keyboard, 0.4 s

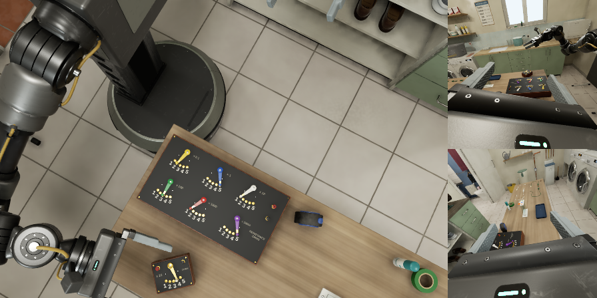R -125 714 -118, 91 28 -32, -34 4 -94, 110. L 146 626 378, -45 7 -89, -82 36 44, 110. Camera 1054, 1 98 17, 100 -1 0

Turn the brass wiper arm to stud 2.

R> a15 f72 s16 i3 q10 j13
